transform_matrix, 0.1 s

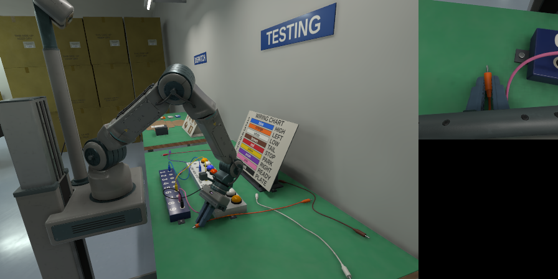R 348 -185 16, -62 -17 -77, -27 96 0, 10. Base. Camera 195 -852 514, 28 92 -28, 95 -30 -6
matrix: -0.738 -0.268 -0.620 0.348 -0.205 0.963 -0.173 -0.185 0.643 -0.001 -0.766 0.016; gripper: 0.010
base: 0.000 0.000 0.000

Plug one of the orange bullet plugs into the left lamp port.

matrix: -0.741 -0.269 -0.615 0.349 -0.207 0.963 -0.172 -0.189 0.639 0.000 -0.769 0.019; gripper: 0.000
